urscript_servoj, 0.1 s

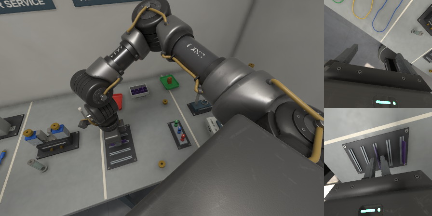R joints 99 11 -115 112 -65 -1 -59, 442 -94 38, 1 0 -100, 93 -37 1, 16. L joints -39 135 41 112 -69 28 147, 471 389 243, 0 0 -100, 0 -100 0, 110. Torso joints 690. Base. Head -40 50. Camera 109 -49 582, 49 -41 -76, -64 -77 0
servoj([1.7284, 0.1975, -2.0079, 1.9599, -1.1389, -0.0127, -1.0358]) # right
rq_move(218) # right
servoj([-0.6865, 2.3554, 0.7151, 1.9476, -1.2100, 0.4825, 2.5588]) # left
rq_move(0) # left
set_torso([0.690])
set_base([0.000, 0.000, 0.0000])
set_head([-0.6979, 0.8710])

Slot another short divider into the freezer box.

servoj([1.7284, 0.1961, -2.0077, 1.9585, -1.1393, -0.0120, -1.0354]) # right
rq_move(255) # right
set_base([0.000, 0.000, 0.0001])
